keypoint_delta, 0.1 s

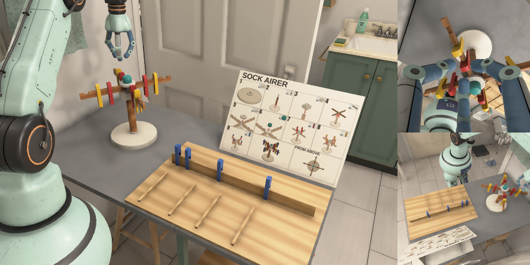R -288 417 1151, -4 100 -5, 91 2 -41, 27, tips 0 -22 147, 17 10 146, -19 11 147. Base. Camera 1540, 0 55 83, 100 0 0

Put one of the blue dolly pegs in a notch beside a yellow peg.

R520490479495500500505500501t500500500i501500500m500500500 B500500500
